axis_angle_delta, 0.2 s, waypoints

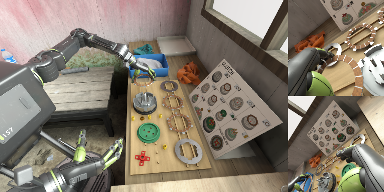R 430 28 1077, -19 97 -11, 96 16 -24, 96, tips 15 -12 123, 21 106 124, 4 106 125, -13 107 122, -28 104 102. L 393 517 931, 3 -1 -100, -90 -44 -2, 96, tips 16 20 119, 22 -113 121, 4 -113 122, -12 -110 120, -29 -100 105. Base. Camera 648 -151 1477, -26 68 -69, 95 32 -4

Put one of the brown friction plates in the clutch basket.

right position: 0.0 0.0 0.0
left position: 1.6 -3.7 1.4; rotation: -0.05 0.04 -1.00 1.0; thumb: -0.2 -0.4 0.1; index: 0.0 0.4 0.2; middle: 0.1 0.2 0.1; ring: 0.0 0.2 0.1; little: -0.1 -0.3 -0.2
base: 0.0 0.0 0.0
